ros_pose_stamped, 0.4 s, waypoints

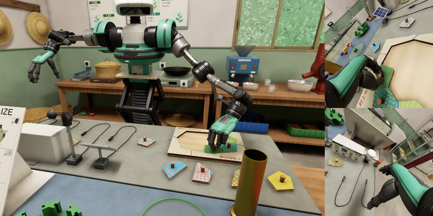R 431 -317 264, 1 1 -100, 98 -21 0, 96, tips 15 -12 123, 21 106 124, 4 106 125, -13 107 122, -28 104 102. L 474 519 37, 1 -5 -100, -77 64 -4, 7, tips 15 -34 124, 23 -57 125, 6 -56 125, -10 -41 63, -21 -40 57. Base. Camera 1165 492 445, -90 -26 -35, -27 96 -1
right_pose: {position: {x: 0.4308, y: -0.3171, z: 0.2642}, orientation: {x: -0.776, y: -0.630, z: -0.004, w: 0.000}}
right_gripper: {position: 0.0960}
right_thumb: {thumb_x: 0.0150, thumb_y: -0.0120, thumb_z: 0.1231}
right_index: {index_x: 0.0211, index_y: 0.1056, index_z: 0.1242}
right_middle: {middle_x: 0.0040, middle_y: 0.1063, middle_z: 0.1253}
right_ring: {ring_x: -0.0125, ring_y: 0.1067, ring_z: 0.1216}
right_little: {little_x: -0.0281, little_y: 0.1044, little_z: 0.1022}
left_pose: {position: {x: 0.4745, y: 0.5185, z: 0.0365}, orientation: {x: 0.424, y: -0.905, z: 0.026, w: 0.006}}
left_gripper: {position: 0.0071}
left_thumb: {thumb_x: 0.0152, thumb_y: -0.0342, thumb_z: 0.1238}
left_index: {index_x: 0.0233, index_y: -0.0569, index_z: 0.1251}
left_middle: {middle_x: 0.0064, middle_y: -0.0558, middle_z: 0.1248}
left_ring: {ring_x: -0.0096, ring_y: -0.0410, ring_z: 0.0631}
left_little: {little_x: -0.0209, little_y: -0.0396, little_z: 0.0571}
base: {forward: 0.0000, left: 0.0000, turn_left: 0.000}

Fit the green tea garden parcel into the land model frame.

right_pose: {position: {x: 0.4307, y: -0.3171, z: 0.2642}, orientation: {x: -0.776, y: -0.630, z: -0.004, w: 0.000}}
left_pose: {position: {x: 0.4741, y: 0.5182, z: 0.0371}, orientation: {x: 0.424, y: -0.905, z: 0.026, w: 0.005}}
left_gripper: {position: 0.0067}
left_thumb: {thumb_x: 0.0152, thumb_y: -0.0333, thumb_z: 0.1238}
left_index: {index_x: 0.0230, index_y: -0.0556, index_z: 0.1247}
left_middle: {middle_x: 0.0064, middle_y: -0.0560, middle_z: 0.1251}
left_ring: {ring_x: -0.0096, ring_y: -0.0410, ring_z: 0.0635}
left_little: {little_x: -0.0206, little_y: -0.0396, little_z: 0.0570}
